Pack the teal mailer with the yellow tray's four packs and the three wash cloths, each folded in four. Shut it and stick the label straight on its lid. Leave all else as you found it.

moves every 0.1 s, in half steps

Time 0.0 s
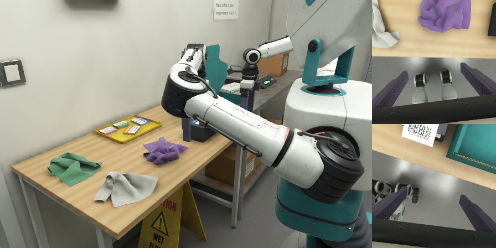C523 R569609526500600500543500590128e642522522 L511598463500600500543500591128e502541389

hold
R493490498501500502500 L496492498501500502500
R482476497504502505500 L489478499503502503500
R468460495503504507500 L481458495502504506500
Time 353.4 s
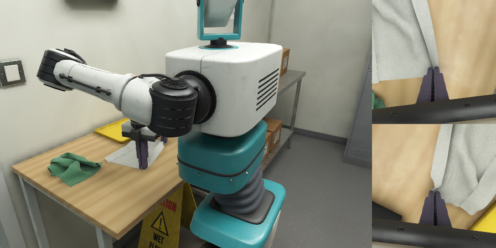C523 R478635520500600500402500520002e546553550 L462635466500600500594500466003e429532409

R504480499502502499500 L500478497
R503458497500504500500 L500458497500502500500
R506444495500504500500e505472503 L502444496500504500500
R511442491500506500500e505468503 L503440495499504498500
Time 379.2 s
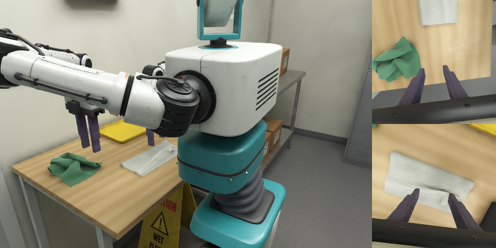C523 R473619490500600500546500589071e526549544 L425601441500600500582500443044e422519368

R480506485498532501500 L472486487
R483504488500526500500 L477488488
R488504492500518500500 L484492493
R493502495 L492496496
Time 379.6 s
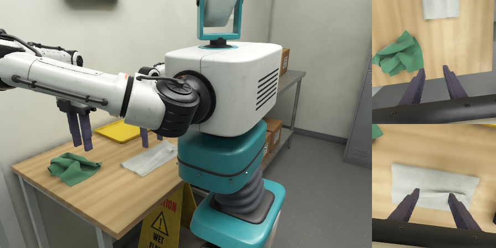C523 R469620488500600500561500579071e522551542 L421599439500600500582500443044e422519365

hold
L500500500
R502500499500500500500
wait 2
R501502502500494500500
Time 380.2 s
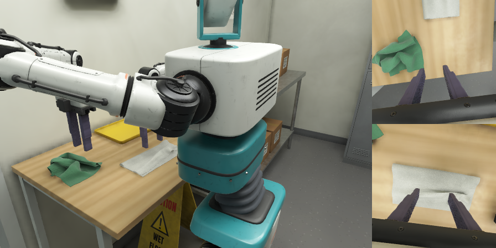C523 R469620488500600500561500579071e522551542 L421599439500600500582500443044e422519365

R503504503500486500497
R505504506500476500500
R505506506500470500500
R507506505500470500500
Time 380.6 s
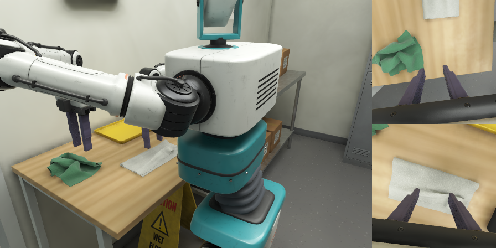C523 R470621489500600500547500588068e523551542 L421599439500600500582500443044e422519365

R508506507500470500497
R506506508500468500500
R505506506500468500500e505494503
R507506505500468500500
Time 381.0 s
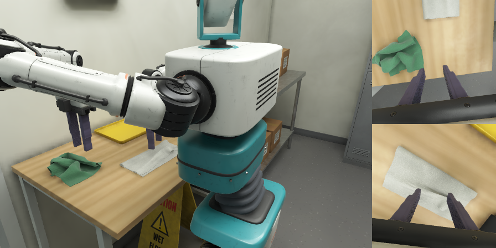C523 R472623490500600500525500597065e525551543 L421599439500600500582500443044e422519365

R507504505500468500496
R508506507500468500500
R506506508500470500500
R505506506500470500500
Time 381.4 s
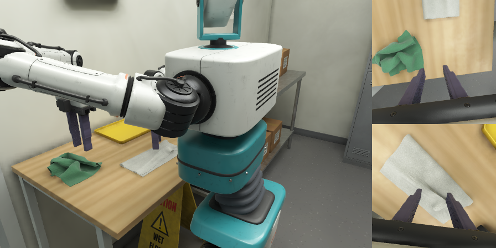C523 R473624491500600500500500600061e527551544 L421599439500600500582500443044e422519365

R505506506500468500496
R507506505500468500500
R508506507500468500500
R506506508500468500500
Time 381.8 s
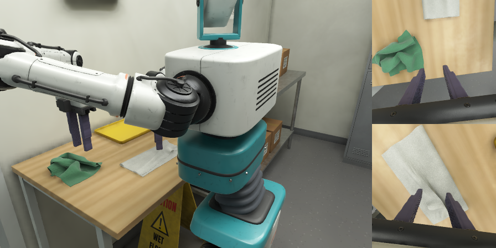C523 R475625493500600499476501597057e529551545 L421599439500600500582500443044e422519365

R505506506500470500496
R507506505500470500500e504492502
R507506505500468500500
R505504506500468500500
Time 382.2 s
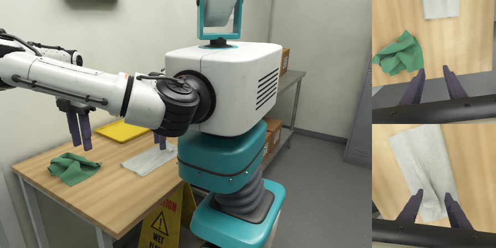C523 R476626494500600499453501588053e530550546 L421599439500600500582500443044e422519365

R506506508500470500496
R507506505500470500500
R507508505500468500500
R507510505500468500500
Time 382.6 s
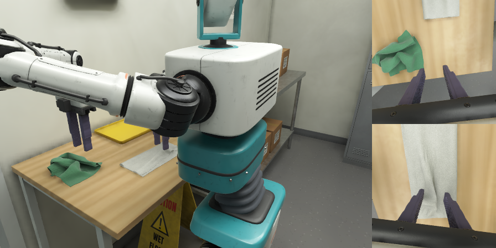C523 R477628495500600500433501574049e532550546 L421599439500600500582500443044e422519365

R505514506500470500497
R504524505501478502500
R503532503501486502500
R501530502
